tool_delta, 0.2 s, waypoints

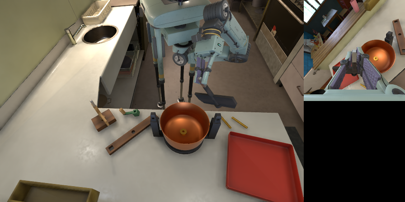R 135 414 422, -27 61 -75, -60 50 62, 11. Base. Camera 1672, -9 77 63, 99 12 0

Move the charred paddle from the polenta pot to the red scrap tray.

R486497497495497518489 B500500500
